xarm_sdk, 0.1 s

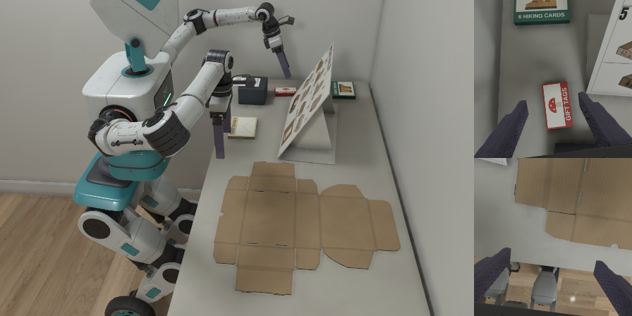R 351 -123 153, 0 0 -100, 0 -100 0, 128. L 521 489 108, 35 5 -93, 12 -99 0, 78. Base. Camera 552 -1207 893, -12 80 -59, 99 13 -3
right.set_servo_cartesian([351.3, -123.1, 153.0, -180.0, 0.0, 0.0])
right.set_gripper_position(850)
left.set_servo_cartesian([521.5, 489.2, 107.6, -179.9, -20.9, 7.0])
left.set_gripper_position(516)
base.move(0.0, 0.0, 0.0)

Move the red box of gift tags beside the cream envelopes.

right.set_servo_cartesian([351.3, -123.1, 152.9, -180.0, 0.0, 0.0])
left.set_servo_cartesian([522.8, 488.8, 99.6, -179.9, -20.9, 7.0])
base.move(-0.1, 0.0, 0.0)
